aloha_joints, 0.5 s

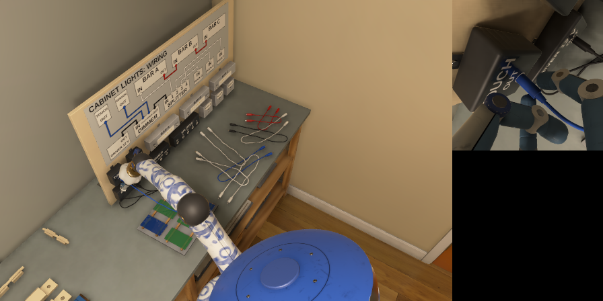R joints 3 33 -13 78 26 37 151, 723 -105 157, 58 2 -81, -81 -1 -58, 28, tips 0 28 102, 16 10 145, -17 11 146. Torso joints 478. Base. Camera -122 394 1360, 36 -54 -76, -83 -55 0
[0.060, 0.579, -0.227, 1.362, 0.447, 0.642, 2.631, 0.20, 0.000, 0.028, 0.102, 0.016, 0.010, 0.145, -0.017, 0.011, 0.146, 0.478, 0.000, 0.000, 0.000]

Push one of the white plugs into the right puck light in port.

[0.064, 0.500, -0.235, 1.427, 0.441, 0.660, 2.617, 0.20, 0.000, 0.028, 0.102, 0.017, 0.010, 0.147, -0.016, 0.010, 0.147, 0.478, 0.000, 0.000, 0.000]
